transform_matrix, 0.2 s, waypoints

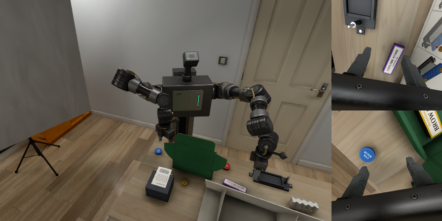R 437 -176 130, 0 1 -100, 73 68 0, 73. L 664 270 127, 0 0 -100, 89 -47 0, 60. Base. Camera 1209 -196 871, -84 3 -55, 4 100 -1
right matrix: -0.681 0.732 -0.003 0.437 0.732 0.681 0.006 -0.176 0.007 0.002 -1.000 0.130; gripper: 0.073
left matrix: 0.465 0.885 0.000 0.664 0.885 -0.465 -0.001 0.270 -0.001 0.000 -1.000 0.127; gripper: 0.060
base: 0.000 0.000 0.000

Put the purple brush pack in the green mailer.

right matrix: -0.681 0.732 -0.003 0.436 0.732 0.681 0.004 -0.175 0.005 0.001 -1.000 0.131
left matrix: 0.465 0.885 0.001 0.663 0.885 -0.465 -0.002 0.272 -0.001 0.002 -1.000 0.128
base: -0.001 0.000 -0.071
